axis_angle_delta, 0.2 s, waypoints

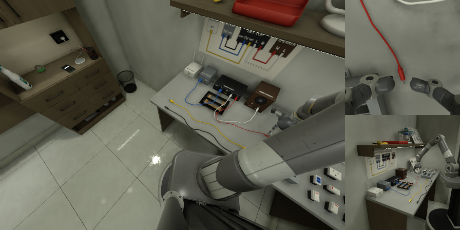R 402 -399 66, 3 -3 -100, 76 -64 4, 23, tips 0 -24 158, 30 125 157, 0 22 160, -30 122 159. Base. Camera 7 168 740, 51 9 -86, 18 -98 0

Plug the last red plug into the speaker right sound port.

position: -0.1 0.0 -0.8; rotation: 0.01 0.01 -1.00 0.5; gripper: 2.4; thumb: 0.0 0.0 0.0; index: 0.0 0.0 0.0; middle: 0.0 0.0 -0.1; ring: 0.0 0.3 -0.2
